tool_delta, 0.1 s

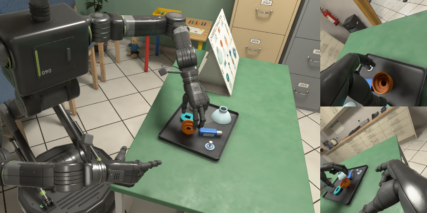R -17 627 569, 39 35 85, 91 0 -42, 72, tips 15 -12 123, 15 105 124, 6 44 75, -10 40 67, -22 39 60. L 153 650 787, 0 100 0, -43 0 90, 81, tips 15 1 124, 24 -94 125, 6 -95 125, -10 -40 66, -21 -39 59. Base. Camera 729, 4 61 79, 100 -6 0

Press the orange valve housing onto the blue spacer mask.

R500500500500500500499t500500500i500500501m500500500r500500500l500500500 L500500501500500500501t500500500i500500500m500500500r500500500l500500500 B500500500
